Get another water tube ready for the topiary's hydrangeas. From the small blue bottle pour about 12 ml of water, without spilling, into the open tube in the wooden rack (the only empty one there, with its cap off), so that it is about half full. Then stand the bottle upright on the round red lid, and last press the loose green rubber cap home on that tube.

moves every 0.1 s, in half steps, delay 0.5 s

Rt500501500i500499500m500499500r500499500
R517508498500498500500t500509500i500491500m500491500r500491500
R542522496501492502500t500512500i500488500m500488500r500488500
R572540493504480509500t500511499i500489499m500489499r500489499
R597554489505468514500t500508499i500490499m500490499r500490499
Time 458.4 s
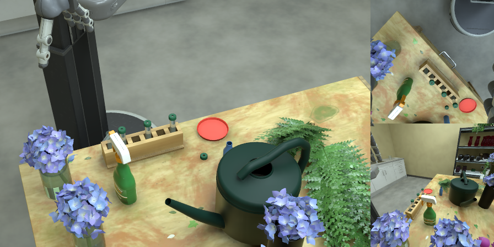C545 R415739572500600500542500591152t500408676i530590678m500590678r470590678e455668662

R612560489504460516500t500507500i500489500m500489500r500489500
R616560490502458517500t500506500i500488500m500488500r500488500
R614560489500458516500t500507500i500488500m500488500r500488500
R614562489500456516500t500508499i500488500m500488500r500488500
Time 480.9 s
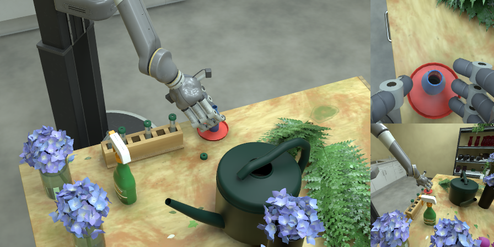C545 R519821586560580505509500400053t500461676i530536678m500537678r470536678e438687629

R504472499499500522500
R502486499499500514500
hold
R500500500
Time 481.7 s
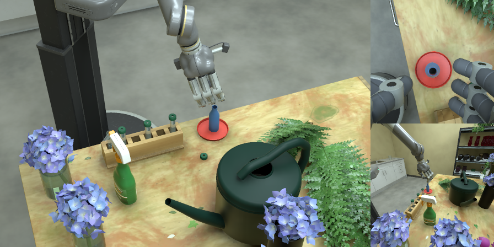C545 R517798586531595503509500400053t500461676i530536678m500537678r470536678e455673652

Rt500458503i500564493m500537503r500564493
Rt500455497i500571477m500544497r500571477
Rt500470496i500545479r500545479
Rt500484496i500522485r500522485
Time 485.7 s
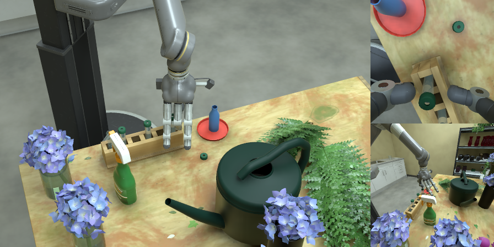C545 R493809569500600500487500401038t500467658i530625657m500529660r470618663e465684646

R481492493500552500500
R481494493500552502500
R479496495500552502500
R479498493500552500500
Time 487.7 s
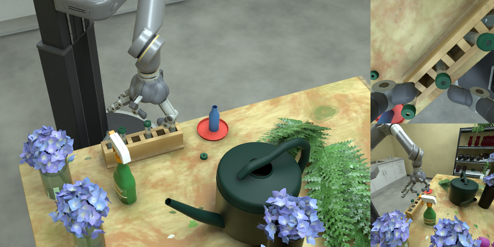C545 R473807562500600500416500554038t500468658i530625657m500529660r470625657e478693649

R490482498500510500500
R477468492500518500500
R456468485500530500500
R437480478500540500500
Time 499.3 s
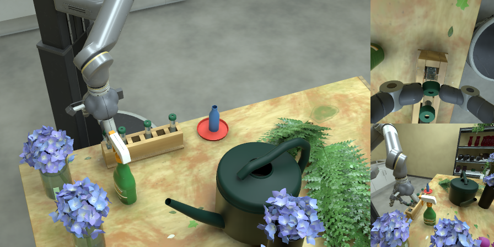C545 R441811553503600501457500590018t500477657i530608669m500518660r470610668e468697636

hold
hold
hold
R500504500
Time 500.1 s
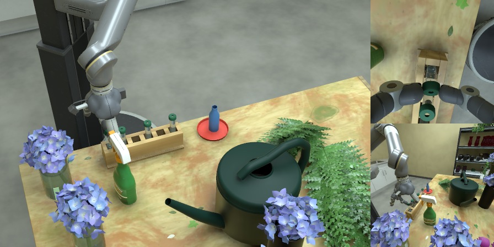C545 R441811554500600500457500590018t500477657i530608669m500518660r470610668e470697637

hold
hold
hold
hold
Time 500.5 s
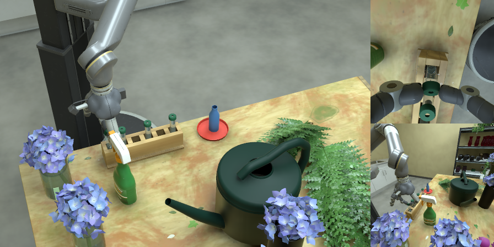C545 R441811554500600500457500590018t500477657i530608669m500518660r470610668e470697637

hold
hold
hold
hold
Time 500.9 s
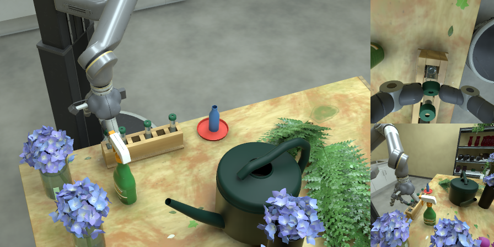C545 R441811554500600500457500590018t500477657i530608669m500518660r470610668e470697637

hold
hold
hold
hold
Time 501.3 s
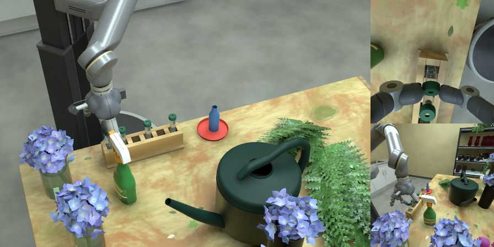C545 R441811554500600500457500590018t500477657i530608669m500518660r470610668e470697637

hold
hold
hold
hold
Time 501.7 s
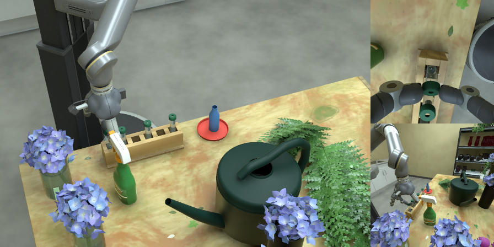C545 R441811554500600500457500590018t500477657i530608669m500518660r470610668e470697637

hold
hold
hold
hold
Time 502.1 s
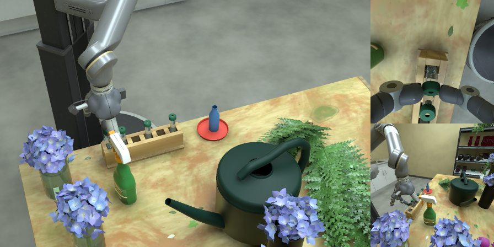C545 R441811554500600500457500590018t500477657i530608669m500518660r470610668e470697637

hold
hold
hold
hold
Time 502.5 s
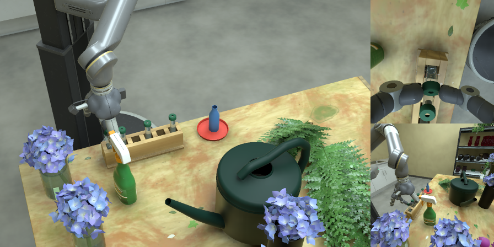C545 R441811554500600500457500590018t500477657i530608669m500518660r470610668e470697637

hold
hold
hold
hold
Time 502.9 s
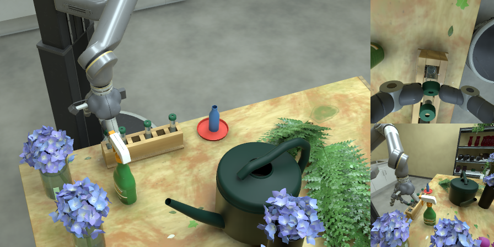C545 R441811554500600500457500590018t500477657i530608669m500518660r470610668e470697637

hold
hold
hold
hold
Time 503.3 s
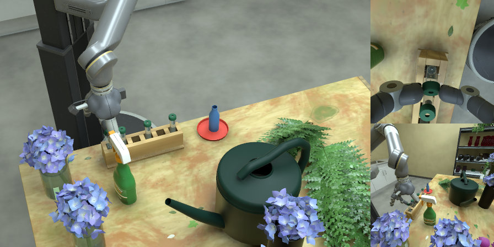C545 R441811554500600500457500590018t500477657i530608669m500518660r470610668e470697637

hold
hold
hold
hold
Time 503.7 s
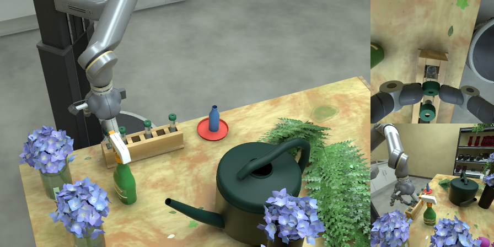C545 R441811554500600500457500590018t500477657i530608669m500518660r470610668e470697637

hold
hold
hold
hold
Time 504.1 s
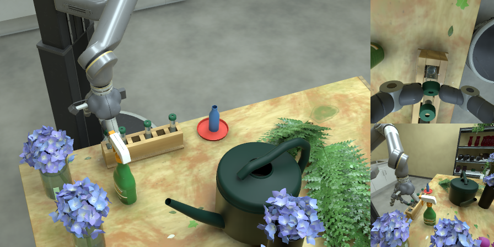C545 R441811554500600500457500590018t500477657i530608669m500518660r470610668e470697637

hold
hold
hold
hold
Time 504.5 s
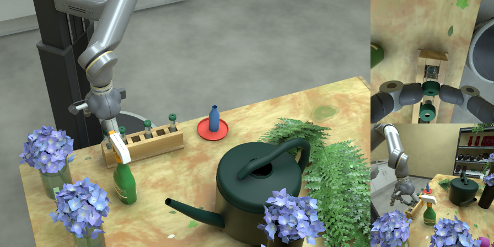C545 R441811554500600500457500590018t500477657i530608669m500518660r470610668e470697637

hold
hold
hold
hold
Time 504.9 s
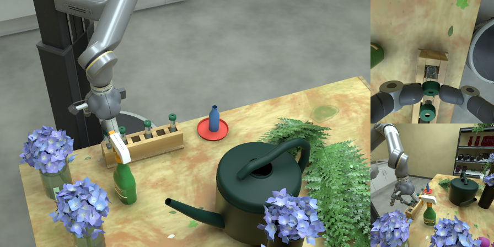C545 R441811554500600500457500590018t500477657i530608669m500518660r470610668e470697637

hold
hold
hold
hold
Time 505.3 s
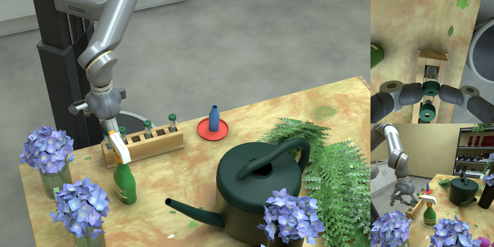C545 R441811554500600500457500590018t500477657i530608669m500518660r470610668e470697637

hold
hold
hold
hold
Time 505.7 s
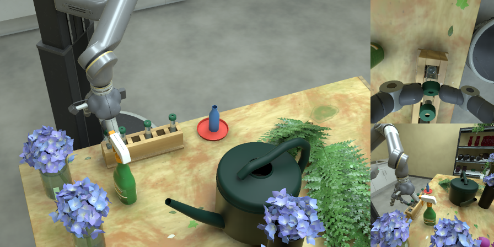C545 R441811554500600500457500590018t500477657i530608669m500518660r470610668e470697637

hold
hold
hold
hold
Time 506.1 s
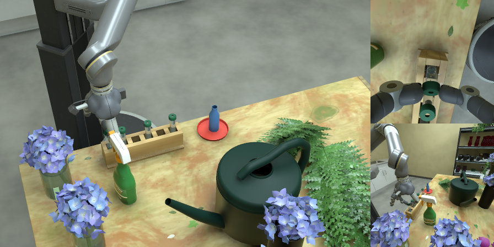C545 R441811554500600500457500590018t500477657i530608669m500518660r470610668e470697637

hold
hold
R500502502
R501500502
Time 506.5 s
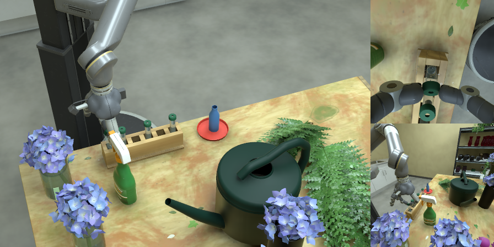C545 R441811554500600500457500590018t500477657i530608669m500518660r470610668e470697637

R503498503
R506498501
R506496501
R503494503i500502499r500500499
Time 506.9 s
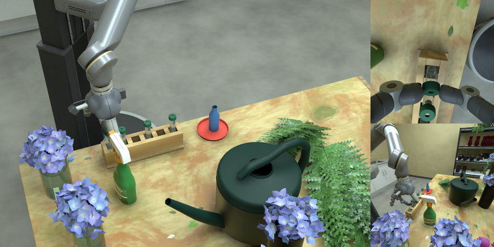C545 R441811554500600500457500590018t500477657i530608669m500518660r470610668e470697637

R503490503
R504486501
R502482500
R502482500
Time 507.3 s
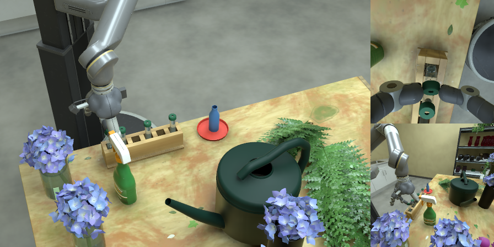C545 R442811554500600500457500590018t500477658i530608669m500518660r470610668e470697638

hold
R500498500
hold
hold
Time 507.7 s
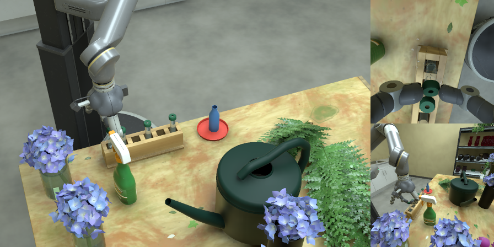C545 R443808555500600500457500590018t500477658i530610668m500518660r470610668e470695639

hold
hold
R511492505
R527484509500498500500
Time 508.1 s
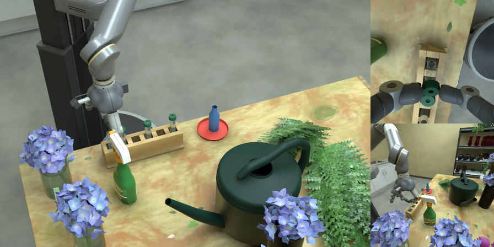C545 R443806555500600500457500590018t500477658i530610668m500518660r470610668e470695640

R547478510500492500500
R565478506500482500500
R570482499500466500500
R569486497500454500500
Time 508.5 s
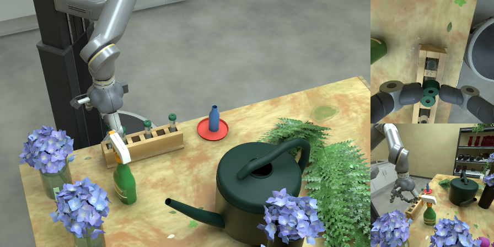C545 R443806555500600500457500590018t500477658i530610668m500518660r470610668e470695640

R567488494500448500500
R565490494500446500500
R565492496500446498500
R565496498500448498500
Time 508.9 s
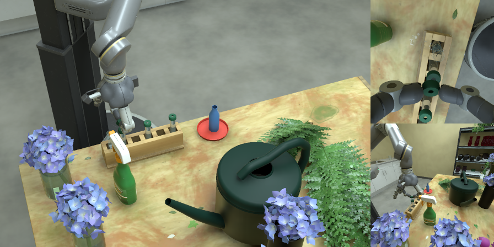C545 R455801556500600500448500585018t500477658i530610668m500518660r470610668e473692645

R563498497500448498500
R563500497498446500500t500502500m500496498r500499501
R563504497498448500500
R565508498500448500500i500498501r500498501
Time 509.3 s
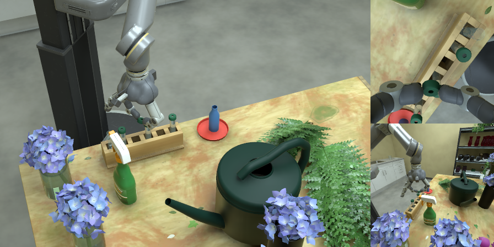C545 R468799555499600500422499562018t500477658i530610668m500518660r470610668e474692646

R566518498500446500500t500502499m500498500
R566530500500448498500t500502499r500499501
R565548504500450498500t500505500i500516488m500497502r500517488
R565566506500454500500
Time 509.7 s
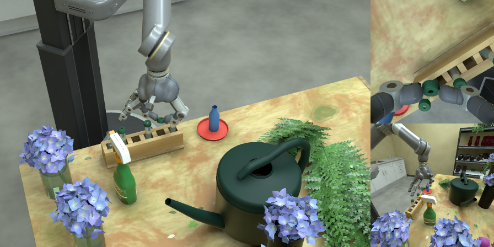C545 R482799555500600500403500525018t500477658i530610668m500518660r470610668e474692646

R558590506498466500500t500505501i500513490m500496501
R546600507499482498500t500504500m500495500
R523562506t500504500m500495500r500501499
R504518501t500504500
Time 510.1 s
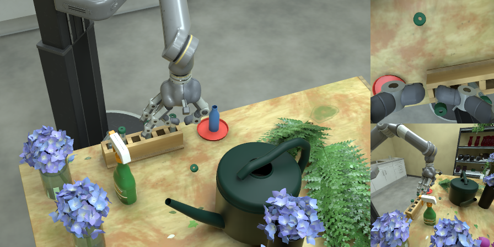C545 R499804554500600500402500479011t500479657i530609669m500514659r470609668e477699642

R498496500498500500500t500504500
R498498501500500500500t500505500
Rt500501499m500497499r500499500
Rt500501499i500495504m500496498r500496503
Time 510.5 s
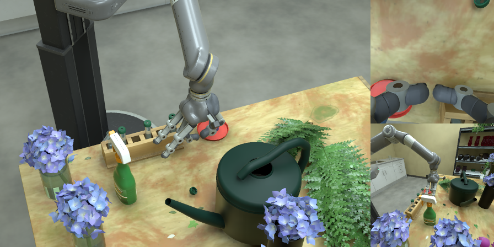C545 R510823556499600501410500457001t500485658i530624657m500509660r470625657e481710639

R500498500t500501498i500493506r500493506
Ri500493506
R500500500t500500501m500498500
Rt500489510i500499500m500512511r500499500
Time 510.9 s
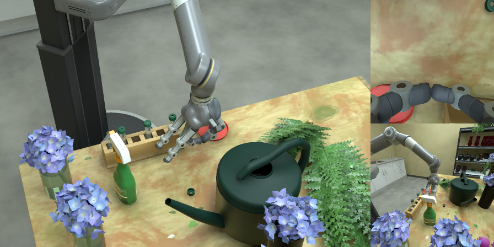C545 R510824556500600500410500457000t500488659i530624657m500508661r470625657e481710639

Rt500463522i500504497m500541522r500504497
Rt500432518i500507494m500560519r500507494
Rt500433508i500507494m500565506r500506495
Rt500456498m500546496
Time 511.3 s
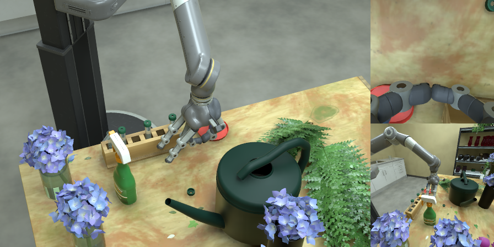C545 R511823556500600500409500458000t500488658i530618662m500507660r470619662e481710639

Ri500502498r500504496
Rt500491497
hold
R500490500t500503498m500494499r500503497
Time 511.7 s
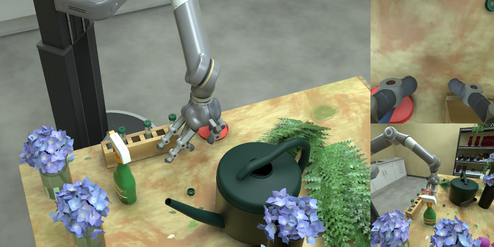C545 R510823556500600500409500458090t500442681i530622659m500555684r470623659e481710639

R499462498t500510499m500489500
R497434495500504500500t500510499m500489500
R497414489500518500500t500509499m500489500r500503497
R495412480502532500500t500508499m500489499
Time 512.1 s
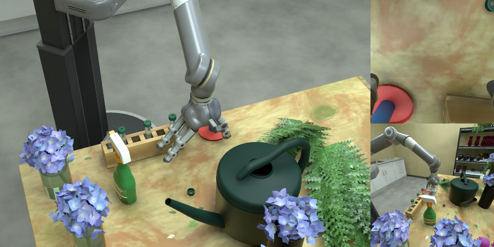C545 R510823556500600500409500458152t500411677i530624657m500589679r470622659e481710639

R494428476504544501500t500507500m500489500
R493448471506550501500t500506500m500489500
R495464472506552501500t500507500m500488500
R494474474506552500500t500508500m500489500
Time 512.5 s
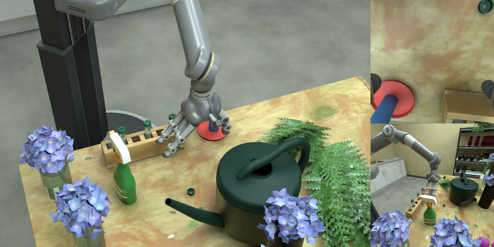C545 R510816556500600500409500459137t500418676i530625657m500579679r470621660e480706641

R494478476506552500500t500508500m500488500
R492482473507552498500t500509500m500488500
R492488473507550496500t500509500m500488500
R492492475509550496500t500509500m500488500
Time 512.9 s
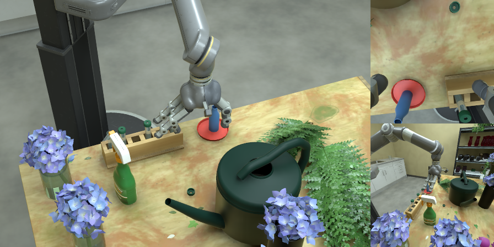C545 R509798550500600503400500494113t500427676i530625657m500564678r470621661e478706638

R492494475509552496500t500509500m500488500
R492496475508552494500t500510500m500488500
R494500476508550492500t500509500m500488500
R492502475507550489500t500511500m500495500
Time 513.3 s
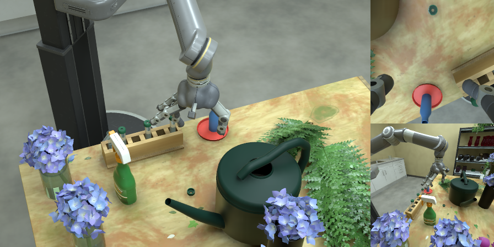C545 R508793544503600507406500535089t500437676i530625657m500549678r470621661e475713631

R490506475507550489500t500512500m500495500
R491504477505550489500t500512500
R493510480505550487500t500512500
R493512480503550486500
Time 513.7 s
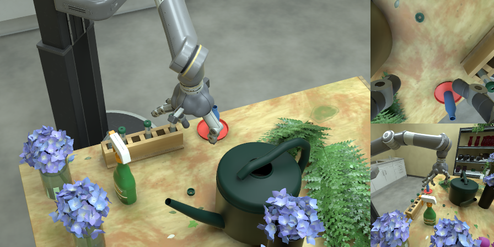C545 R506792539509599511424499566068t500445676i530625657m500536678r470621661e471718626

R493516480501550486500t500505498i500498502m500491497r500503497
R492518482501550486500t500503499i500500501m500499500r500504496
R492522484500550485500t500505499m500496499r500504496
R492526482498550483500t500511498i500495505m500488497r500501499
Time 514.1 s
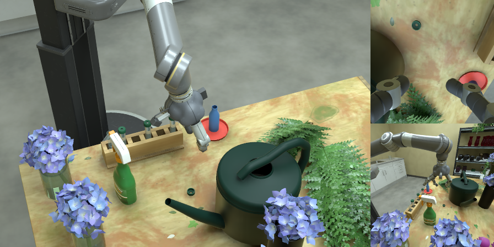C545 R505793534521597511456500590048t500458676i530625657m500529678r470621661e467720622

R494532484498548483500t500503501i500500499m500503501r500505496
R496538484496548484500i500501499
R497546487491550485500t500498501r500505496
R497556489491550485500r500504496e536498530
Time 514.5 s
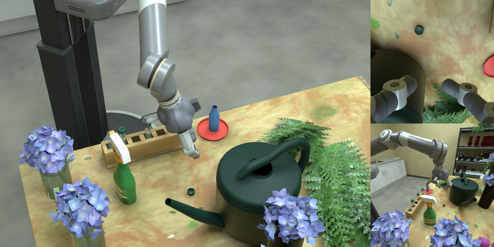C545 R503797528535594501498500600034t500466675i530624657m500524677r470620661e468715625

R498568491489548485500r500502498e535510523
R498576493489544487500e534516521
R498574500490534491500
R500556502493522496500
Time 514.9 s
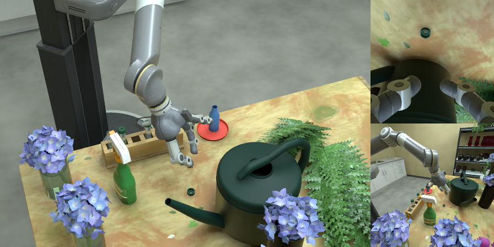C545 R502804525544589486532499595029t500471676i530623658m500523678r470621660e471712628

R500530502496510499500
hold
hold
hold
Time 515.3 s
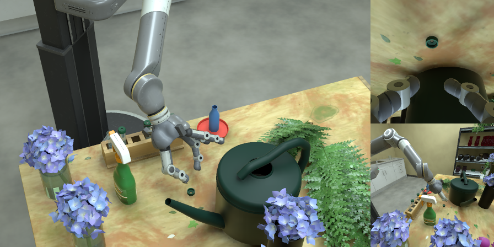C545 R502820522544581462567499575033t500471676i530625657m500527678r470624657e479715634

hold
R502514500503500497500
R502530500503500495500
R499540498503500497500
